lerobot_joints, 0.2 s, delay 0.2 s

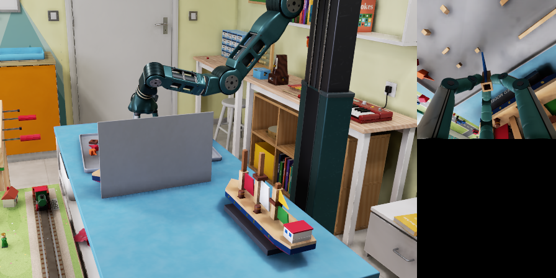R joints -14 34 71 -38 -92 -110, 584 54 97, 0 1 -100, -47 88 0, 19, tips 0 -18 152, 15 9 152, -15 9 152. Torso joints 722. Base. Camera 690 1544 624, -21 -92 -34, -98 21 3
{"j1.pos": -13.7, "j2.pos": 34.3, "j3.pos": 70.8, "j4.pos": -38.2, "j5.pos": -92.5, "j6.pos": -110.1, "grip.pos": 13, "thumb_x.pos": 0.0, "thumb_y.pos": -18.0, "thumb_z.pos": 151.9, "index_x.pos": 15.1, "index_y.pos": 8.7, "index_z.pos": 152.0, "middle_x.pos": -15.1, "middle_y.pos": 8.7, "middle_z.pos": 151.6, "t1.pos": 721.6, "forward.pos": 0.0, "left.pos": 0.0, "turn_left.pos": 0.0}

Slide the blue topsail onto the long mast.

{"j1.pos": -15.1, "j2.pos": 39.4, "j3.pos": 81.2, "j4.pos": -31.9, "j5.pos": -103.8, "j6.pos": -97.3, "grip.pos": 3, "thumb_x.pos": 0.0, "thumb_y.pos": -8.1, "thumb_z.pos": 147.5, "index_x.pos": 3.1, "index_y.pos": 1.3, "index_z.pos": 145.5, "middle_x.pos": -3.3, "middle_y.pos": 1.4, "middle_z.pos": 145.2, "t1.pos": 721.6, "forward.pos": 0.0, "left.pos": 0.0, "turn_left.pos": 0.0}
